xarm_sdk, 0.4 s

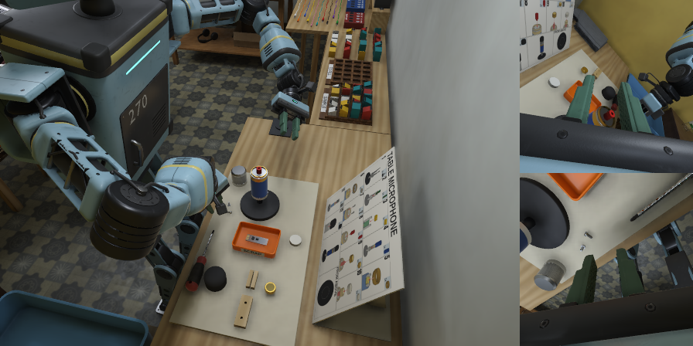R 287 -101 112, -1 28 -96, -50 -83 -24, 26. L 465 93 261, 16 -97 -19, -81 -24 53, 30. Base. Camera 582 -687 889, -18 68 -71, 97 24 -2
right.set_servo_cartesian([286.9, -100.9, 111.8, -166.3, 8.4, -29.0])
right.set_gripper_position(199)
left.set_servo_cartesian([464.8, 93.0, 261.2, 110.1, -55.7, -7.3])
left.set_gripper_position(230)
base.move(0.0, 0.0, 0.0)

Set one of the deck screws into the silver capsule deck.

right.set_servo_cartesian([283.8, -91.0, 107.0, -172.9, -2.4, -3.4])
left.set_servo_cartesian([472.6, 109.1, 268.6, 89.5, -65.7, 0.9])
base.move(-0.1, -0.1, 0.0)
